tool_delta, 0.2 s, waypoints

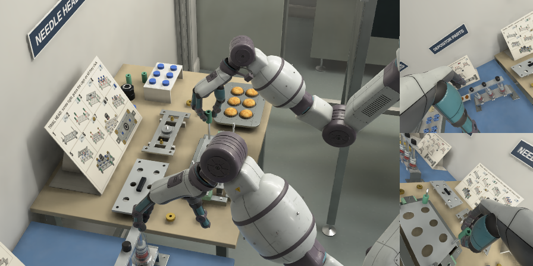R 2 1194 1541, 0 100 0, -98 0 -18, 11, tips 21 42 153, 34 76 155, 9 72 154. L -85 988 876, 0 100 0, 100 0 -7, 119, tips 21 14 152, 30 -130 154, 6 -130 154. Base. Camera 1349, -2 64 77, 100 3 0

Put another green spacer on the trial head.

R500500517500500500489t502508499i499493498m500498499 L500500500 B500500500
